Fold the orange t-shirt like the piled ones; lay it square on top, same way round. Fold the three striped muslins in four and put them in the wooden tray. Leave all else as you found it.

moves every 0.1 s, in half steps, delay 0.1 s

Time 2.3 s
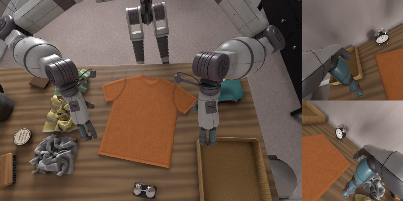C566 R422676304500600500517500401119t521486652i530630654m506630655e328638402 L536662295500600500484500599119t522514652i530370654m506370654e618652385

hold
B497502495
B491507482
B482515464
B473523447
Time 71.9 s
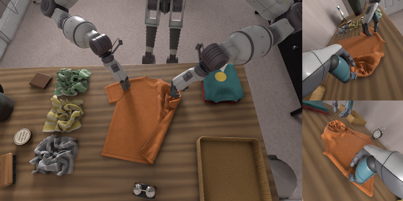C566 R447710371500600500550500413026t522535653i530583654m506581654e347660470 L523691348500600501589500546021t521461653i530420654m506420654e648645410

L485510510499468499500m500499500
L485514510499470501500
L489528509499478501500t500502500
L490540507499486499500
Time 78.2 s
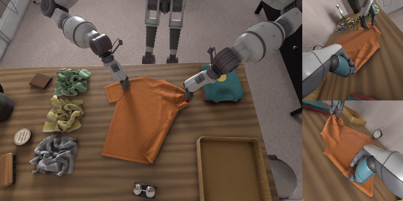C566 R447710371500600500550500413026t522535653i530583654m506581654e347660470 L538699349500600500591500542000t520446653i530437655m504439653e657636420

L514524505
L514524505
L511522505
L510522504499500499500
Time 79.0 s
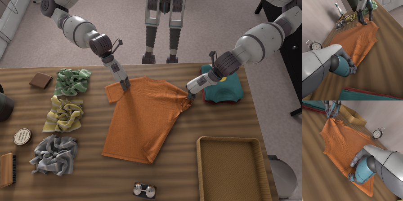C566 R447710371500600500550500413026t522535653i530583654m506581654e347660470 L543707351500600500591500542000t520446653i530437655m504439653e659635423

hold
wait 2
Lt506465483i498526488m503509495
Lt504481491i499512495m502500498
Lt502506498i500493499m500485500
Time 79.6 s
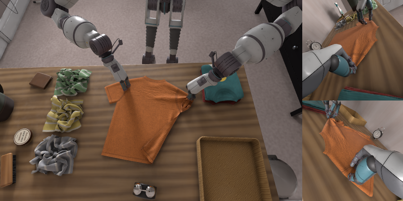C566 R447710371500600500550500413026t522535653i530583654m506581654e347660470 L543708351500600500591500542000t521446653i531437655m505440653e659635424

Lt500520501i500482500m500478502
Lt501523501i500483499m501479502
Lt500515501m501490501
hold
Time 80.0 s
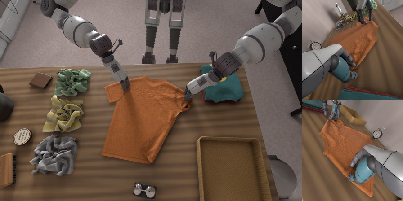C566 R447710371500600500550500413026t522535653i530583654m506581654e347660470 L543708351500600500591500542026t521465653i530420655m506417654e659635424

hold
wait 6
L500498500
L500492500
L500484500
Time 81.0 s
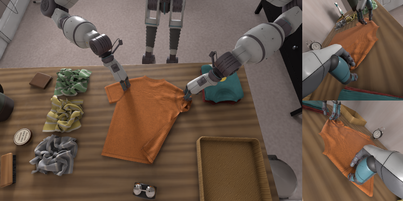C566 R447710371500600500550500413026t522535653i530583654m506581654e347660470 L543707351500600500591500542030t521467653i530417654m506416655e659635424

L500476500
L500470500e507478496
L501464499e507476496
L504460499
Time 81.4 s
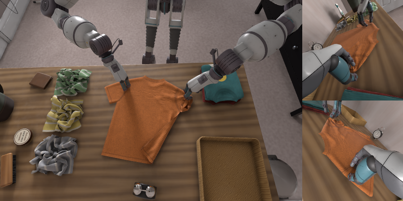C566 R447710371500600500550500413026t522535653i530583654m506581654e347660470 L543702351500600500591500542030t521467653i530417654m506416655e660633423

L507460498
L514462497
L523466497
L527470495
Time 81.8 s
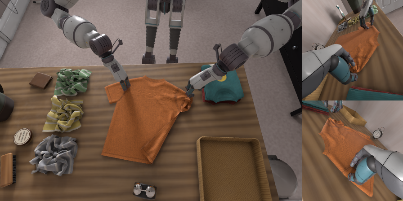C566 R447710371500600500550500413026t522535653i530583654m506581654e347660470 L545694350500600500591500542030t521467653i530417654m506416655e661628424

L527476495
L525480494
L521486495
L515490496
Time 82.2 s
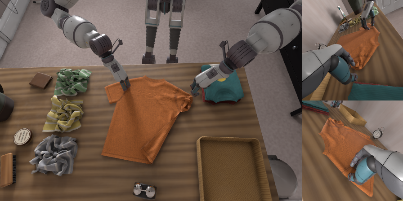C566 R447710371500600500550500413026t522535653i530583654m506581654e347660470 L550690349500600500591500542030t521467653i530417654m506416655e664622426

L507496498
hold
hold
L492502500500496500500t500502500i500497500m500498500
L482504499499492501500t500505500i500495500m500495500
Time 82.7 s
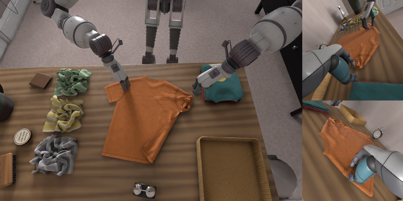C566 R447710371500600500550500413026t522535653i530583654m506581654e347660470 L551689349500600500591500542030t521467653i530417654m506416655e665620427

L469506498500488500500i500495500m500496500
L460508498500486500500
L450510499500482500500
L448512499500478500500
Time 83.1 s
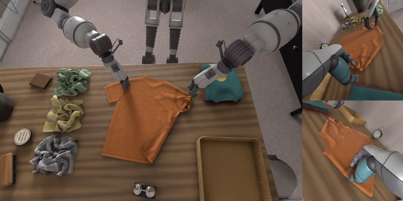C566 R447710371500600500550500413026t522535653i530583654m506581654e347660470 L546690349500600500588500548039t521472653i530412654m506412655e663625424

L443512498500478500500
L445512497500478500500
L445512497500478500500
L446512498499478499500
